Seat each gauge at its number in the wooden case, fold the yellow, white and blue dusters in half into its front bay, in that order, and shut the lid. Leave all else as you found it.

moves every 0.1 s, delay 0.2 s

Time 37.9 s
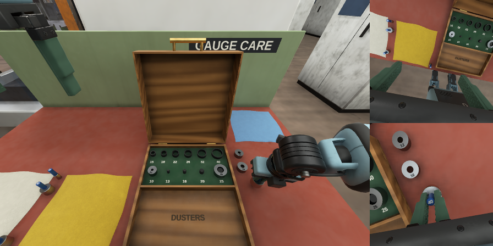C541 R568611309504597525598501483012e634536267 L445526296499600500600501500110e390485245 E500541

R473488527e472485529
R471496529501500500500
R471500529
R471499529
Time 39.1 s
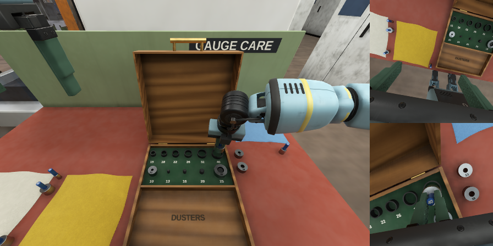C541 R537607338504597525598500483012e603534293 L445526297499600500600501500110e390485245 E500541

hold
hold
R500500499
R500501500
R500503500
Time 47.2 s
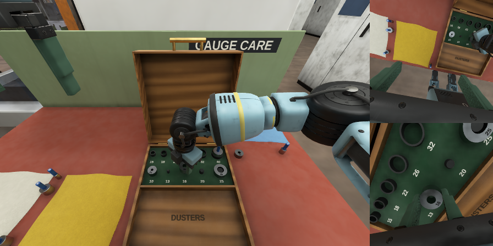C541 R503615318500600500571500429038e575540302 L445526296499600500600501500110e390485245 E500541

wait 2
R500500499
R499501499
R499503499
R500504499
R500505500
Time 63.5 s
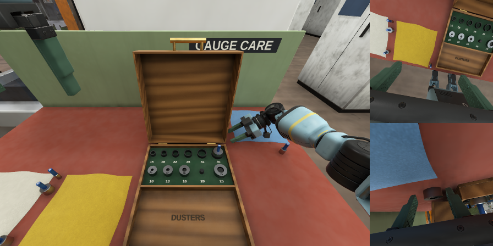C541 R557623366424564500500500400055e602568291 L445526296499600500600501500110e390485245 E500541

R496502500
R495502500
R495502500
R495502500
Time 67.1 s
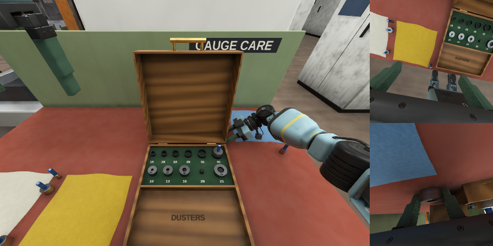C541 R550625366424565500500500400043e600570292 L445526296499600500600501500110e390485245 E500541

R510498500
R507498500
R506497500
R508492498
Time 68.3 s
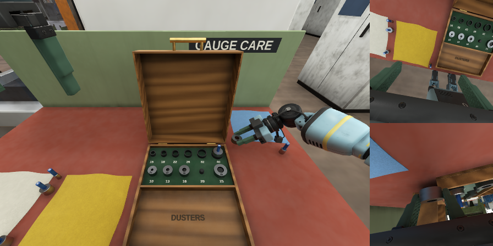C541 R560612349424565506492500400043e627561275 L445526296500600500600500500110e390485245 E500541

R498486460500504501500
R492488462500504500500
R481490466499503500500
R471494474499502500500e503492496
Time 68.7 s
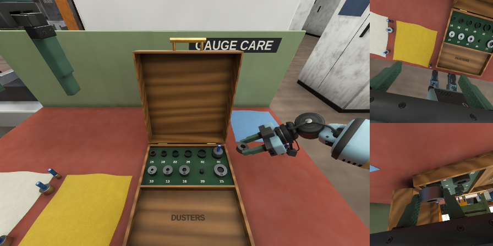C541 R558607332425564512484501401043e639556260 L445526296500600500600500500110e390485245 E500541

R463499484e496495508
R458502489500500501500e490499517
R458502491
R459502491
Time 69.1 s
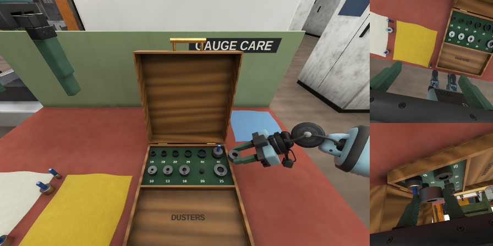C541 R543606324425564513482500402043e638555263 L445526297499600500600501500110e390485245 E500541

R458501490
R461505490
R466510492
R476513495
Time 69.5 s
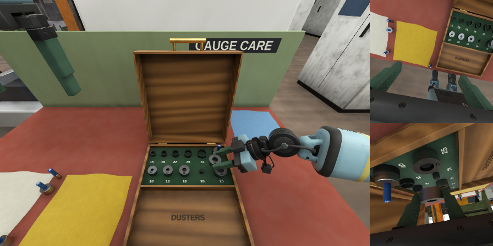C541 R525608319425564513482500402043e631555272 L445526297499600500600501500110e390485245 E500541

R490513497e492503508
R499510499
R501505500
hold
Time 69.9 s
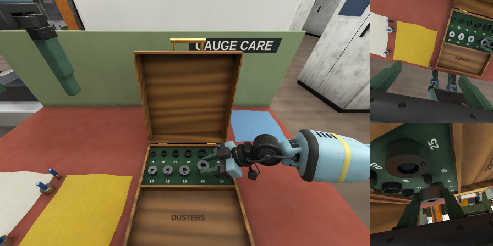C541 R519613318425564513482500402043e627556277 L445526296499600500600501500110e390485245 E500541

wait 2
R500500500
R500501500
R499503500
R499504500
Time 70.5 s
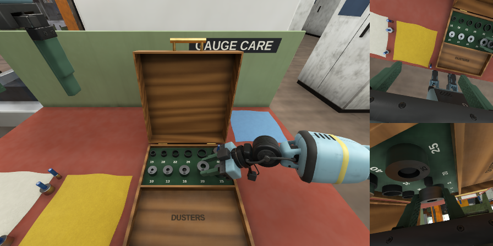C541 R519614318425564513482500402043e626557277 L445526296499600500600501500110e390485245 E500541

R499505500
R500505500
R500505500
R500505500
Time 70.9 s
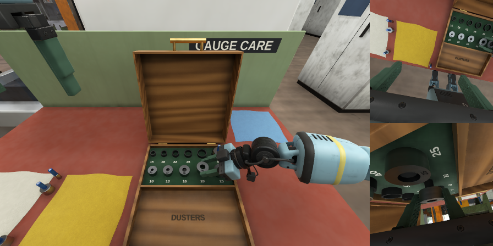C541 R519616318425564513482500402043e626558277 L445526296499600500600501500110e390485245 E500541

R500505500
R500505500
R500505500
R500505500
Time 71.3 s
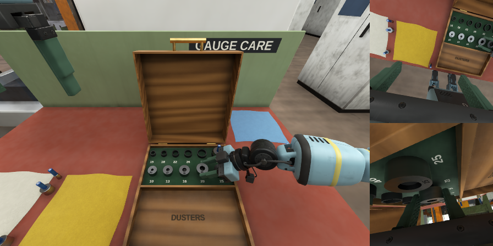C541 R519618318425564513482500402043e625559277 L445526296499600500600501500110e390485245 E500541

R500505500
R500505500
R500500500
hold
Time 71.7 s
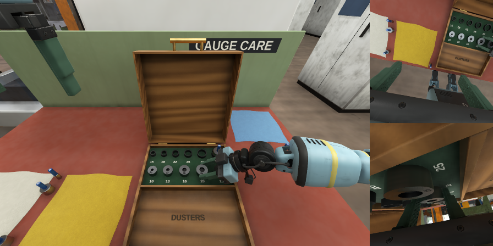C541 R518620318424564513482500402043e625561277 L445526297499600500600501500110e390485245 E500541

hold
hold
hold
hold
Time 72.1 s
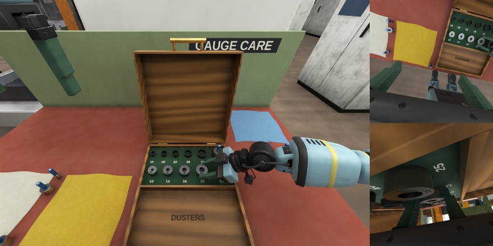C541 R518620318424564513482500402043e625560277 L445526297499600500600501500110e390485245 E500541

R500500500500500500510
R501500500500500500509
hold
R500500500
hold
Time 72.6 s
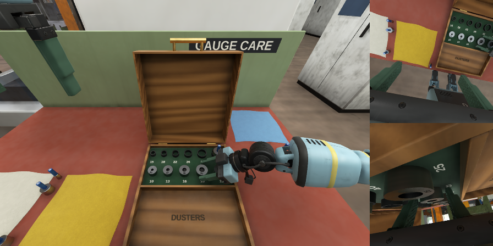C541 R519620318424564513482500402052e625560277 L445526297499600500600501500110e390485245 E500541

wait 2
R503491499
R506481499
R510471500
R514466499501499499500
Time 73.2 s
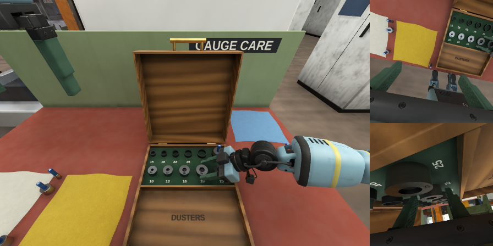C541 R520616318424564514482500402052e627559276 L445526296499600500600501500110e390485245 E500541

R519471501503496496500
R523482503503492493497
R526491506504490491500
R528497508505489490500
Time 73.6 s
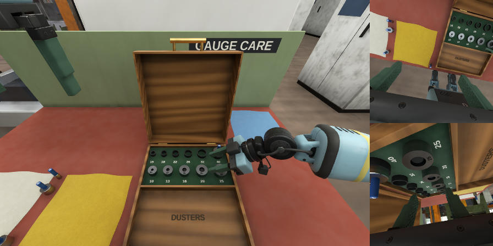C541 R528605318428568511488504401049e632553271 L445526297500600500600500500110e390485246 E500541

R530500508505488489500
R531500508505488489500e502490498
R531500508506489489500
R531500508506489488496
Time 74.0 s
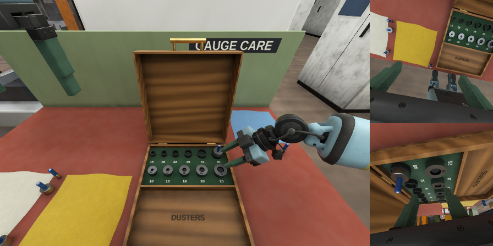C541 R541604322437578505507512401049e633550269 L445526297499600500600501500110e390485245 E500541

R531500509505488488500
R531499510505488489500
R530500509505489489500
R530500508505489489497
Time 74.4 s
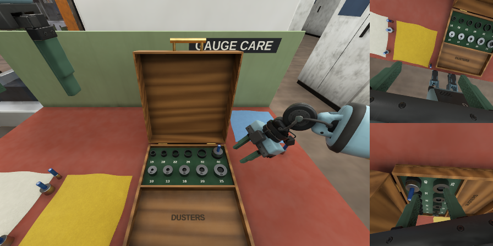C541 R554604326451587502527518406045e634547268 L445526297499600500600501500110e390485245 E500541

R531499508506489489500
R531499509506489489500
R531499510505488489500e500492500
R531499510505488489500
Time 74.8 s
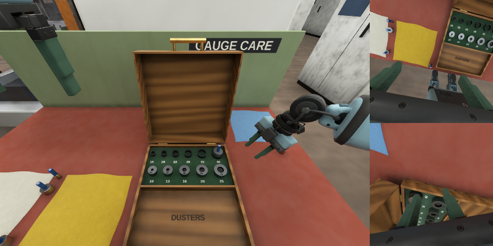C541 R566603329463593503543520412042e635546268 L445526297499600500600501500110e390485245 E500541

R531499509506489489500
R532499509506489489496
R532499509505489488500
R531498510505489488500
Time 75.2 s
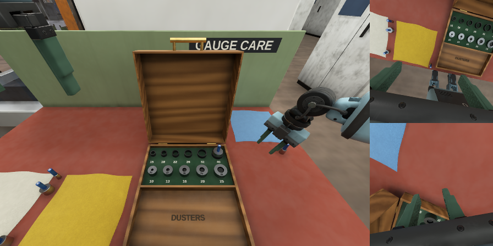C541 R582603334480598507564518425039e636543266 L445526296499600500600501500110e390485245 E500541

R530498510505488489500
R530498510505488489497
R531498510506489489500
R531498510506489489500e504496493
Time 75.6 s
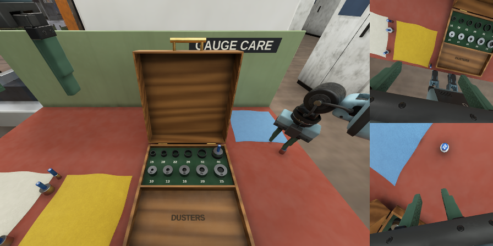C541 R595602338495599512578511439035e637542265 L445526296499600500600501500110e390485245 E500541

R529500510506488489500e503495494
R526504510505489490500e503500495
R522515509503492492500
R517526508502496495500
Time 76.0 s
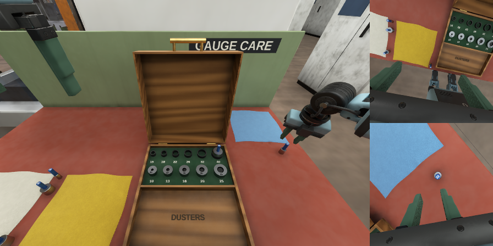C541 R608602343508597521589503454035e638541263 L445526297499600500600501500110e390485245 E500541

R510531507502498498500
R505534505
R502526503
R501516502
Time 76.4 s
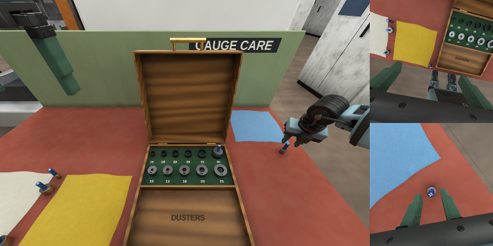C541 R613615346511596524591500458035e637546264 L445526296499600500600501500110e390485245 E500541

R500508501
hold
R500501500
R500500500
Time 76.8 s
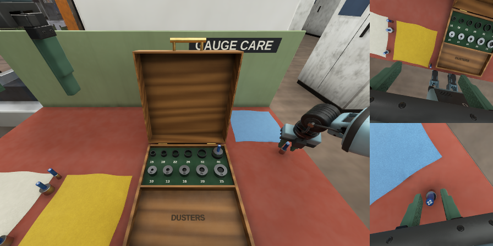C541 R613620346511596524591500458035e637547265 L445526296499600500600501500110e390485245 E500541

hold
hold
R500500500500500500465
hold
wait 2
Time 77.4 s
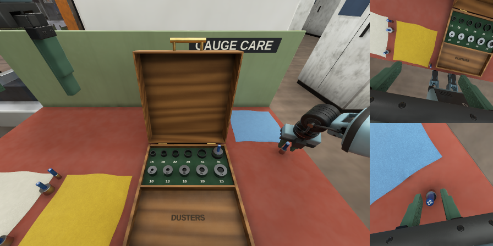C541 R613620346511596524591500458027e637548265 L445526296499600500600501500110e390485245 E500541

hold
hold
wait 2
R500490500
R500479500
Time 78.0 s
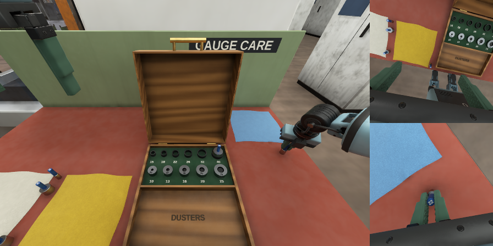C541 R613620346511596524591500458012e637548265 L445526296499600500600501500110e390485245 E500541

R498466500
R495460498e501485498
R483465494500498500500e500485499
R469478489500496500500
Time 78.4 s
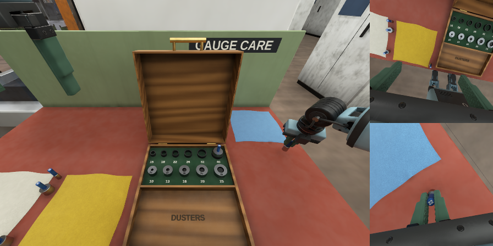C541 R613609346511596524591500458012e638543263 L445526296499600500600501500110e390485245 E500541

R460490485500495500500
R457497484499494500500
R457500484499494500500
R457501484500494500500
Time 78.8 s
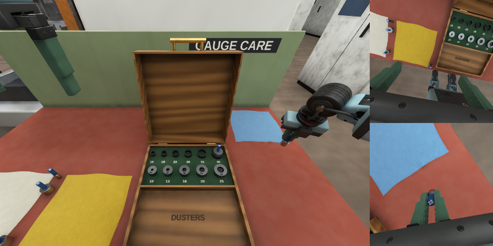C541 R601601342510596525593500463012e637541263 L445526296499600500600501500110e390485245 E500541

R456501484500494501500e491495512
R456500484500494501500
R457499484500494500500
R457501483500494500500
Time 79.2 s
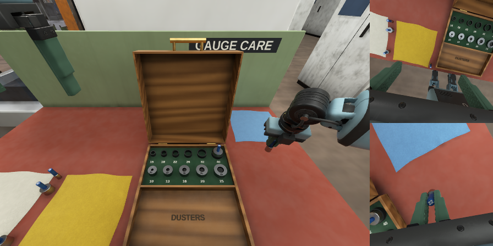C541 R580601334507596525596500472012e633540270 L445526297499600500600501500110e390485245 E500541

R456500485500494500500
R455500487500494500500
R454500492500495501500e474495525
R454500497499495501500
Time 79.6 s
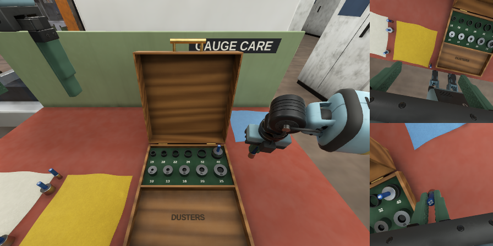C541 R561602327506596526598499481012e625540279 L445526297499600500600501500110e390485246 E500541

R454499500500495500500
R454499501500496500500
R454500501500496500500
R454500502500495500500
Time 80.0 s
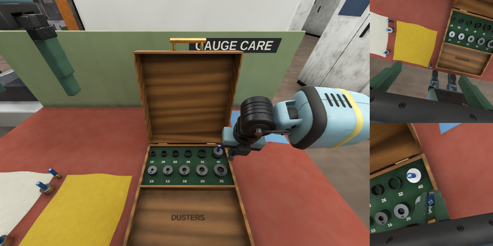C541 R541601325504596526599499489012e610538290 L445526296499600500600501500110e390485245 E500541

R453500502500495501500e460498518
R453500502500495501500
R455500504501495500500
R456500508500496500500
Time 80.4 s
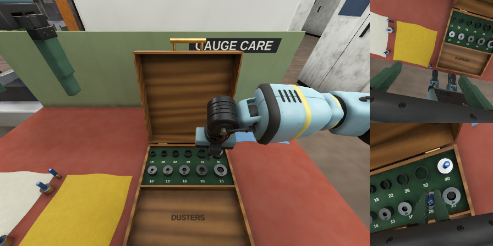C541 R520601326502597526600500495012e592538298 L445526297499600500600501500110e390485245 E500541

R459500517
R463500524
R468505525
R475510522
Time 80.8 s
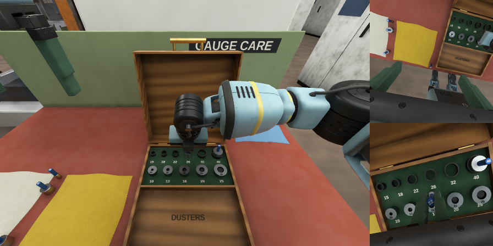C541 R504602330501597526600499500012e579539302 L445526297499600500600501500110e390485245 E500541

R487513514
R497513507
R501509502
R501504500
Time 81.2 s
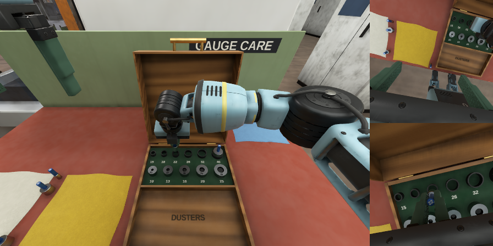C541 R493606339500597526600500500012e566543303 L445526297499600500600501500110e390485245 E500541

hold
R500500500
hold
hold
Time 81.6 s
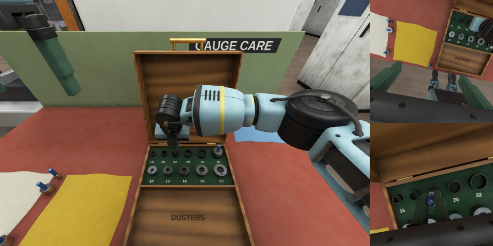C541 R493608339500597526600500500012e566544303 L445526297499600500600501500110e390485245 E500541

hold
R500501500
R500502500
R500504500
R501504501
R501505500
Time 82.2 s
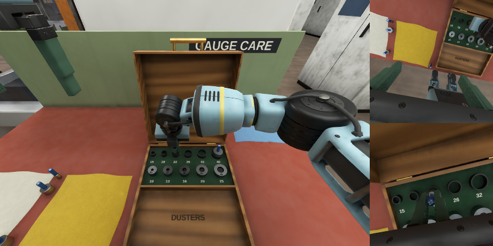C541 R493609339500597526600500500012e566544303 L445526297499600500600501500110e390485245 E500541

R500505500
R499505500
R500505500
R500505500
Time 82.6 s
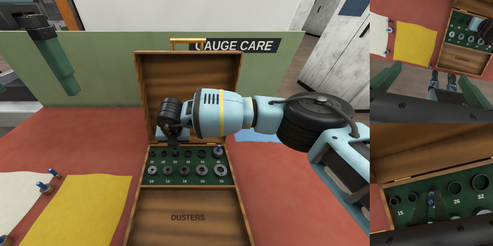C541 R493611339500597526600500500012e566545303 L445526297499600500600501500110e390485245 E500541

R500505500
R500505500
R500505500
R500504500
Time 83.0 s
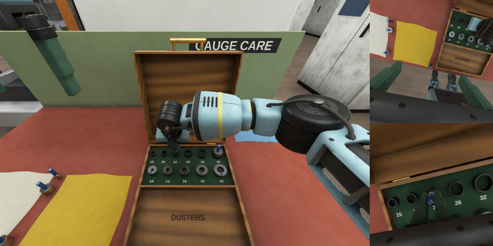C541 R493613339500597526600500500012e565547303 L445526297499600500600501500110e390485245 E500541

R500504500
R500503500
R500500500
hold
